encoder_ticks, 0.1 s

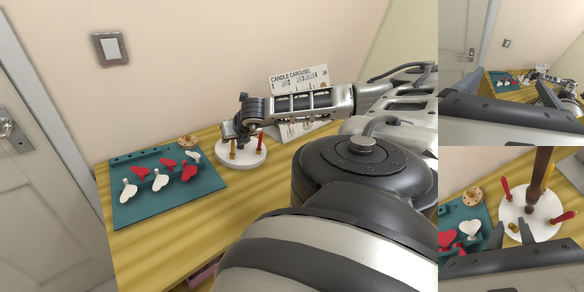R joints 79 110 -98 122 -136 54 73, 339 -559 114, 48 -43 -77, -67 -75 0, 31. L joints 62 33 12 126 -81 94 24, 345 166 500, 45 -88 -17, -86 -48 20, 110. Torso joints 417. Base. Head -58 37. Camera 87 -74 485, 43 -68 -60, -84 -54 0
2951,3300,930,3430,496,2661,2876,31,2752,2424,2188,3483,1125,3123,2320,110,417,0,0,2048,1392,2464

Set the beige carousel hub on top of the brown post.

2953,3315,951,3446,516,2677,2860,31,2751,2424,2189,3483,1125,3123,2320,110,417,0,0,2048,1393,2464
